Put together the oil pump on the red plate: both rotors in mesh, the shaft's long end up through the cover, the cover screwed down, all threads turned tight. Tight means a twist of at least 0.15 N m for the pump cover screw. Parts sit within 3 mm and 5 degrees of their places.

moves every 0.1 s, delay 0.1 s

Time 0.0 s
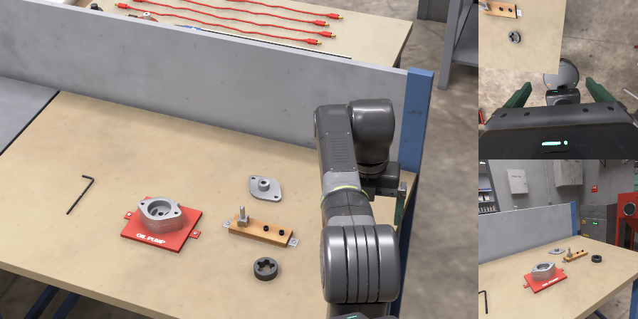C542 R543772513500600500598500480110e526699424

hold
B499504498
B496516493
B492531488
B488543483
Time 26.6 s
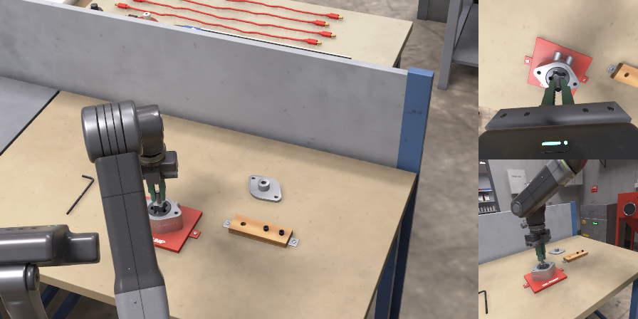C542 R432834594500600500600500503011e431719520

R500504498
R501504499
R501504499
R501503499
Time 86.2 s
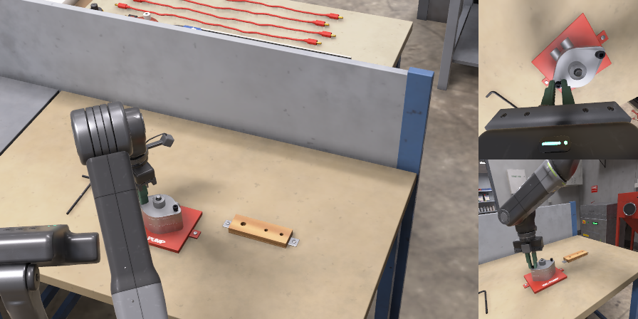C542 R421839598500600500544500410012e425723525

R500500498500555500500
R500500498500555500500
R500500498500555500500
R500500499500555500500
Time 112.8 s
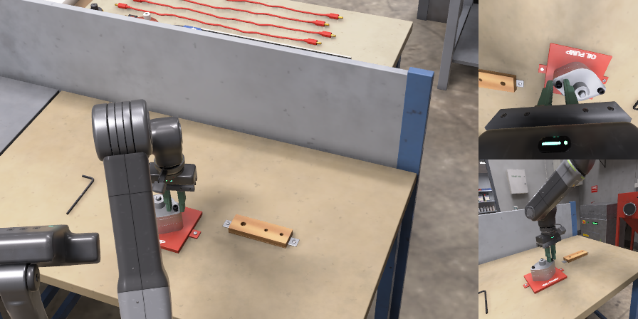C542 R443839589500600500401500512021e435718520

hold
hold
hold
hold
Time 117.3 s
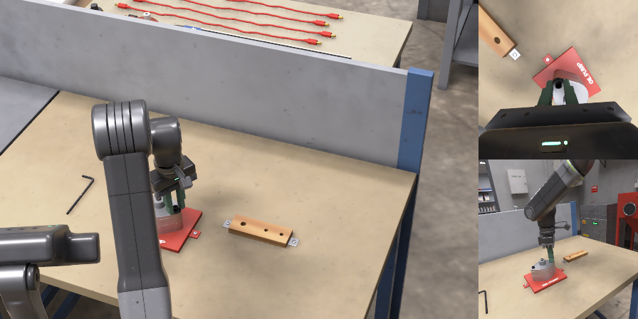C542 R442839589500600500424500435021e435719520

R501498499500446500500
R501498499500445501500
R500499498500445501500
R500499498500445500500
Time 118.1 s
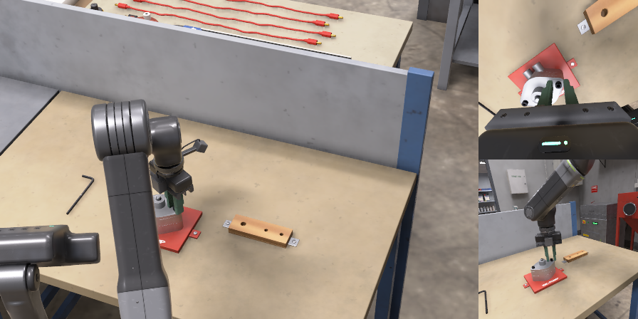C542 R442839589500600500571500429021e435719520

R500499499500445500500
R500499498500446500500
R500499498500446500500
R500499499500445500500
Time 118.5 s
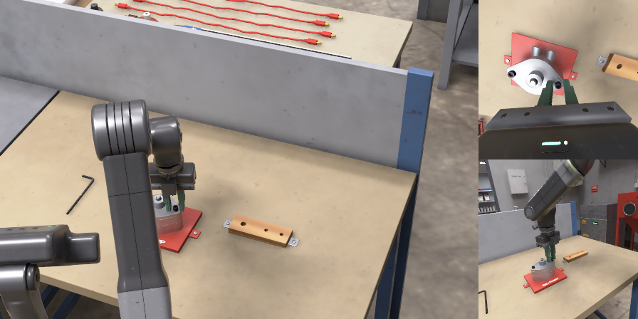C542 R442839589500600500600500504021e435718520

R500499499500445500500
R501499499500445500500
R501499498500445500500
R500499498500446500500
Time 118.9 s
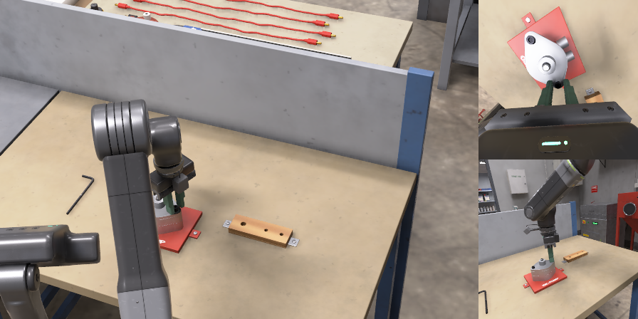C542 R442839589500600500564500577021e435718520

R500499499500446500500
R500499499500445500500
R501500499500445500500
R500500499500445500500
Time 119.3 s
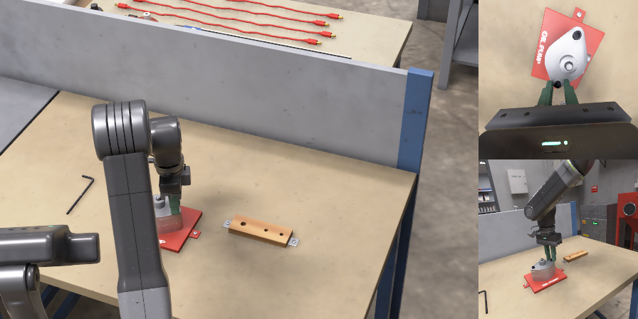C542 R442839589500600500487500599021e435719520

R500499499500446500500
R500499498500446500500
R501499498500445500500
R501499499500449500500
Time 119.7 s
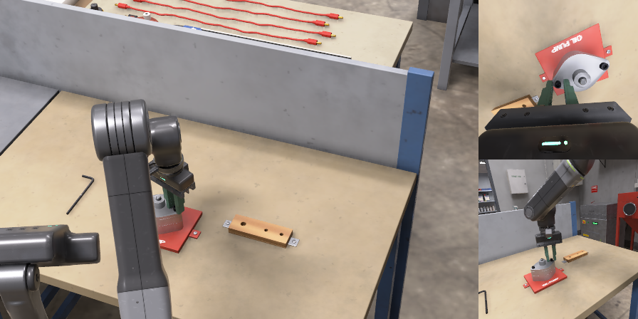C542 R442839589500600500418501558021e435719520

R500499499500468501500
hold
hold
R501499499500500500479
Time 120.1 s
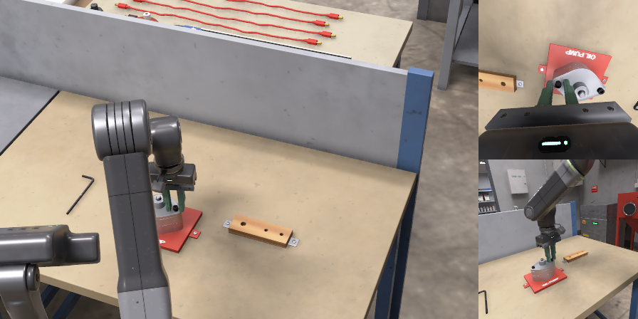C542 R442839589500600500401500512021e435719520

hold
hold
hold
hold
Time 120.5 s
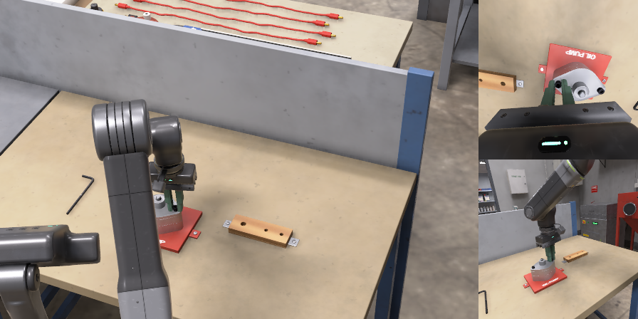C542 R442839589500600499401500512012e435719520

hold
R500499498501504499500
R500499498501523499500
R500499498500544500500
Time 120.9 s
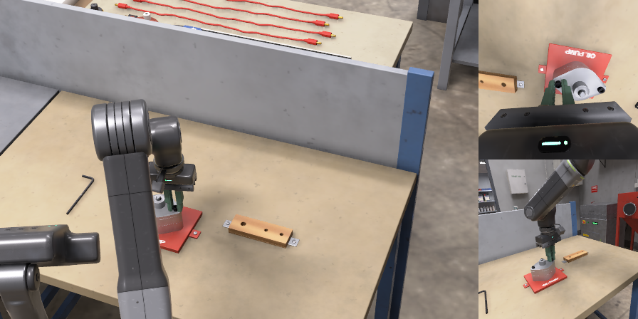C542 R442839589500600500402500519012e435719520

R500499498500553500500
R500499498500554500500
R500499498500554500500
R500499499500555500500
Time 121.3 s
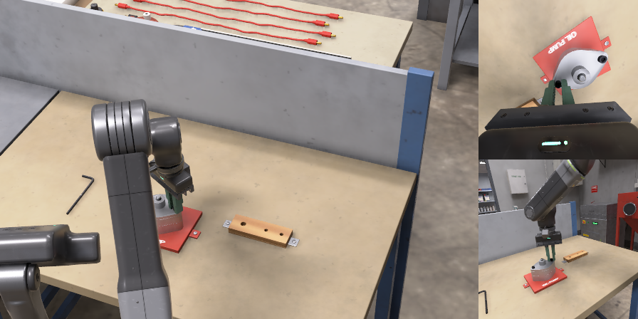C542 R443839589500600500444500583012e435718520

R500499499500555500500
R500499499500555500500
R500499499500555500500
R500499499501554500500
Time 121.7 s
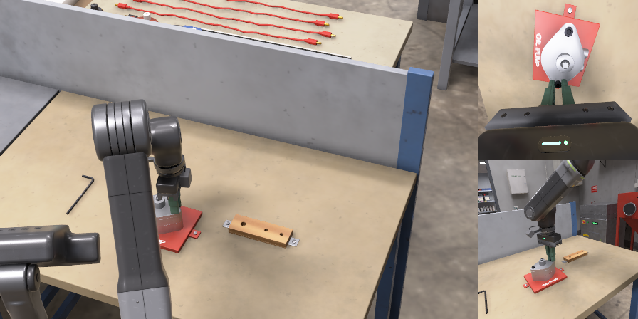C542 R443839589501600500523500597012e435719520

R500499500501554500500
R500499500500555500500
R500499500501555500500
R500499500501555500500
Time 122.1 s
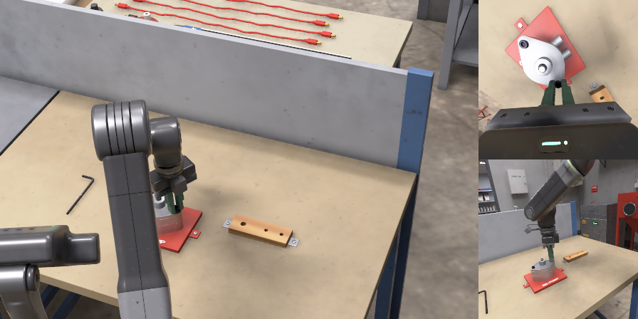C542 R442839589501600499587500549012e435719520

R500499500501554500500
R500499500501554500500
R501499500501555500500
R501499500501555500500
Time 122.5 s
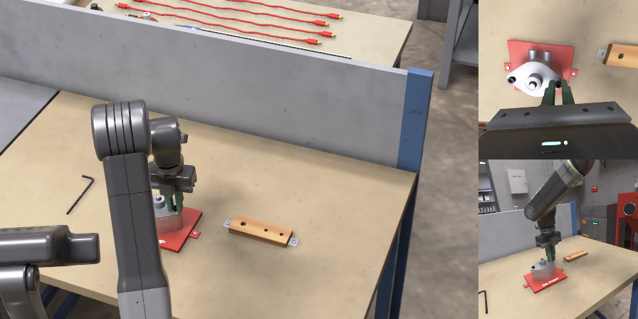C542 R442839589500600500595500469012e435719520

R501499500501555500500
R501499500501555500500
R501499500500554500500
R501499500500554500500
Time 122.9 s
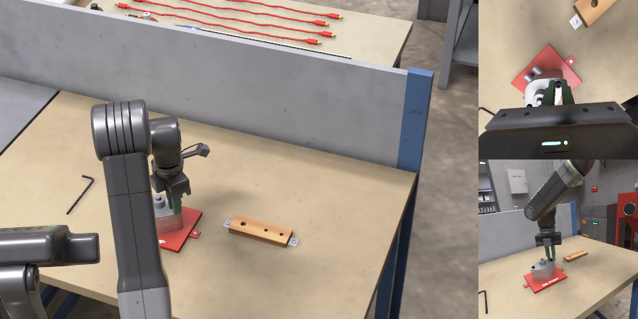C542 R442839589500600500541500409012e435719520

R501499499501555500500
R501499499501555499500
R501499499500555499500
R501499499500555500500
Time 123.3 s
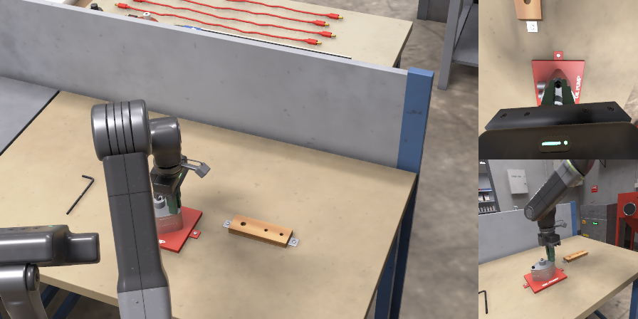C542 R442839589500600500461500408012e435719520

R501499499501554500500
R501499499500550500500
R501499499500532500500
hold
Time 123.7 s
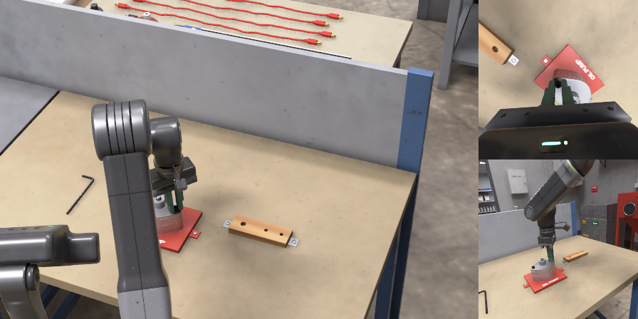C542 R442839589500600499408500460012e435719520

hold
hold
R501499498500500500510
R501499498500500500509
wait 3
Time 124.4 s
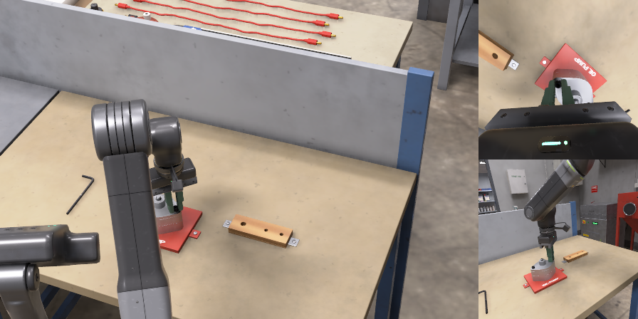C542 R442839589500600500407500464017e435719520

hold
R500499499501488500500
R500499499501466500500
R500499499500451500500
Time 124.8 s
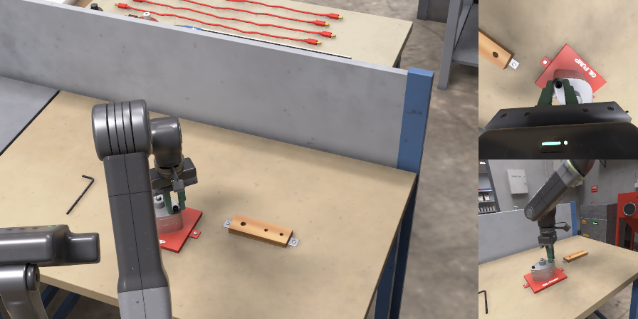C542 R442839589500600500409500458021e435719520

R500499499500446500500
R500499499500445500500
R500498498500445500500
R501498498500445500500
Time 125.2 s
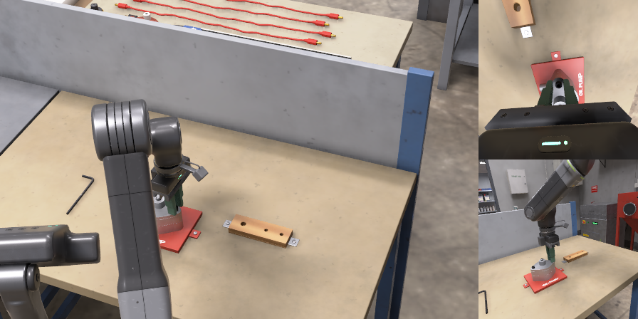C542 R442839589500600500466500406021e435719520

R501499499500445500500
R500499499500446500500
R500499499500446500500
R500499498500445500500
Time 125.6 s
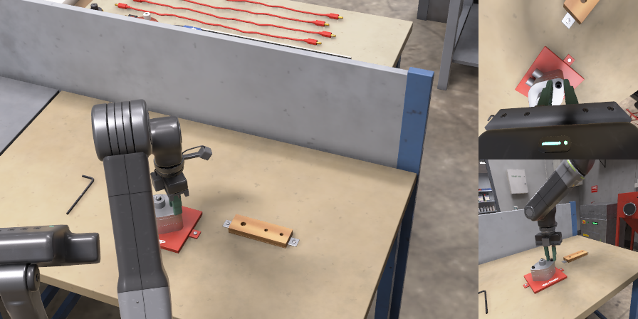C542 R442839589500600500546500411021e435719520

R501499498500445500500
R500499499500446500500
R500499499500446500500
R500499499500445500500
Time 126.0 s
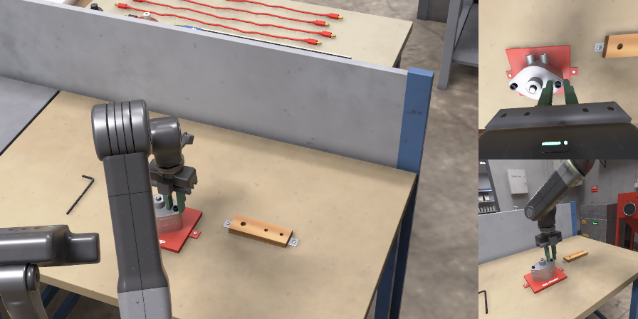C542 R442839589500600500596500474021e435718520

R501499499500445500500
R501499499500445500500
R500499498500445500500
R500499498500446500500
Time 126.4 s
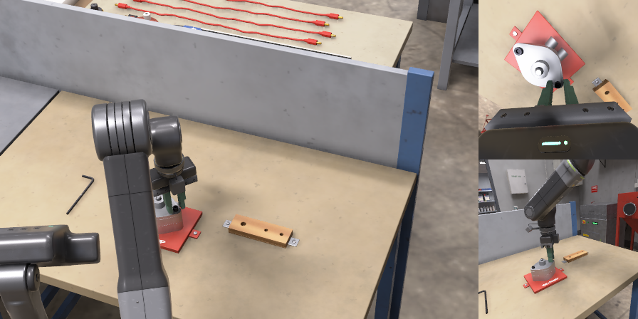C542 R442839589500600500584500554021e435719520

R500499499500446500500
R500499499500445500500
R500499499500445500500
R501499499500446500500
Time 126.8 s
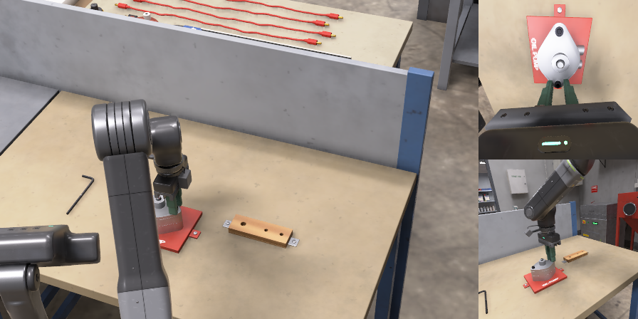C542 R442839589500600500518500598021e435719520

R501499499501446500500
R500499498501445500500
R500499498500445500500
R500499499500445500500
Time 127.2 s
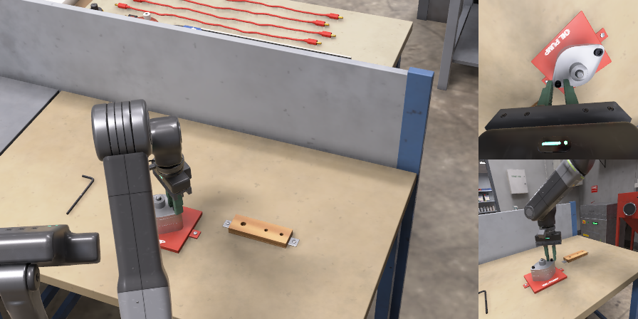C542 R442839589500600500440500580021e435718520

R501500499500446500500
R500499498500458500500
R500499499500480500500
R500499499500495500500
